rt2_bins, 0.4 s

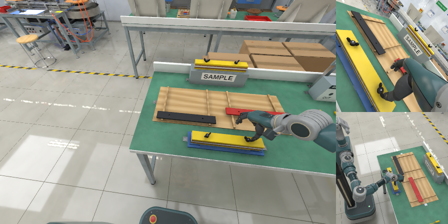R 486 -280 64, 3 1 -100, 87 49 3, 75, tips 12 5 125, 24 94 126, 6 95 125, -10 40 66, -22 39 60. Base. Camera 128 7 572, 62 10 -78, 16 -99 0

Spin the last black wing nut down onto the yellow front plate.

0 123 149 128 128 128 128 31 130 124 128 128 128 128 128 128 128 128 128 128 128 128 128 128 128 128
